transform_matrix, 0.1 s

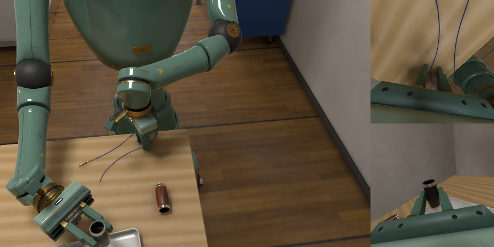R 681 -215 103, 78 62 0, 62 -78 0, 30. L 405 -70 18, 1 1 -100, -97 -25 -1, 22. Camera 991 -144 713, -65 22 -73, 31 95 1
right matrix: -0.005 0.622 0.783 0.681 -0.002 -0.783 0.622 -0.215 1.000 0.002 0.005 0.103; gripper: 0.030
left matrix: 0.252 -0.968 0.010 0.405 -0.968 -0.252 0.007 -0.070 -0.004 -0.011 -1.000 0.018; gripper: 0.022

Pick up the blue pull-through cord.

right matrix: -0.005 0.622 0.783 0.681 -0.002 -0.783 0.622 -0.214 1.000 0.002 0.005 0.103; gripper: 0.026
left matrix: 0.253 -0.968 0.011 0.404 -0.968 -0.253 0.007 -0.070 -0.004 -0.012 -1.000 0.013
